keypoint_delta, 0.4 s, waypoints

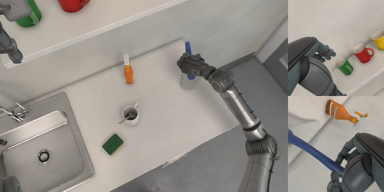R 215 886 590, 1 30 96, -97 22 -6, 8, tips 21 37 127, 22 72 129, 8 54 75, -12 51 67, -26 50 61. L -218 249 243, -11 94 31, 30 33 -89, 114, tips 18 13 147, 25 -124 148, 5 -124 149, -15 -125 145, -33 -123 122. Camera 1110, 0 92 39, 100 0 0

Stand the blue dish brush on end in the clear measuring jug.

R486543510504514495520514497t502515493i502486492m500499501r500500500l501499501 L500500499501500501501500501m500500500
